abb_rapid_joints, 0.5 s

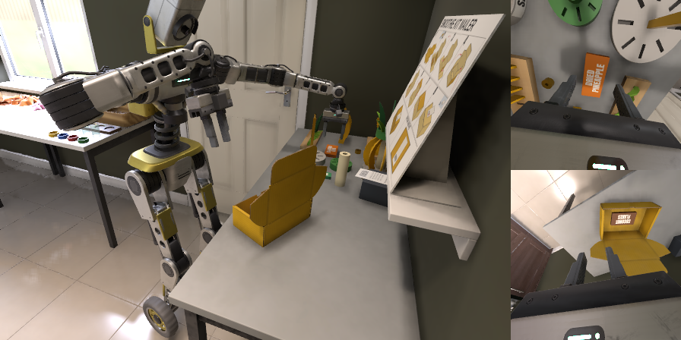R joints 98 47 -76 126 89 -100 78, 386 -150 1123, 29 0 -96, 0 100 1, 36. L joints 61 70 -66 56 83 -82 88, 430 592 918, 0 1 -100, -98 -22 -1, 69. Torso joints 466. Base. Camera 855 -672 1407, -50 73 -47, 82 57 2
T_ROB_R: MoveAbsJ [97.5,46.5,-75.6,125.6,89.4,-99.6,78.4], vmax, fine, tool0;
T_ROB_R: g_MoveTo 36.0;
T_ROB_L: MoveAbsJ [61.4,69.5,-66.2,55.8,83.1,-81.6,87.5], vmax, fine, tool0;
T_ROB_L: g_MoveTo 68.5;
Set_torso [466.4];
Set_base [0.0,0.0,0.0];

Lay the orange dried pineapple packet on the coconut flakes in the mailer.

T_ROB_L: MoveAbsJ [59.3,67.1,-66.0,50.7,84.1,-79.2,87.5], vmax, fine, tool0;
